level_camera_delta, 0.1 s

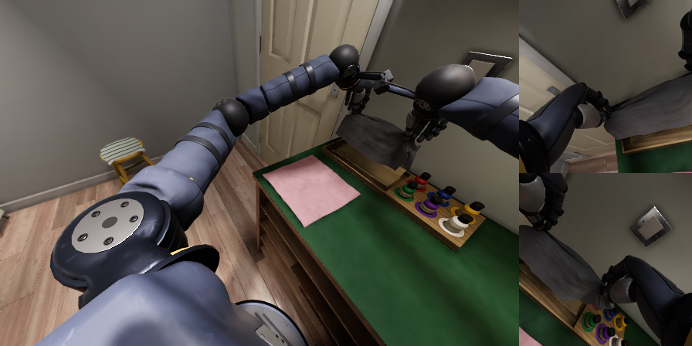R 423 278 418, 21 97 12, 71 -24 66, 0, tips 16 42 125, 21 57 125, 4 54 126, -13 49 121, -27 51 109. L 333 279 571, 21 97 12, -74 24 -62, 0, tips 15 -48 124, 22 -62 125, 5 -59 126, -13 -55 122, -27 -57 109. Base. Camera 487, 0 72 70, 100 0 0

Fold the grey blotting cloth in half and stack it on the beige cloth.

R533513534509501487501t500516494i500492497m500494498r500500500l500500500 L534513536508501486500t502487495i499509497m500505498l500500500
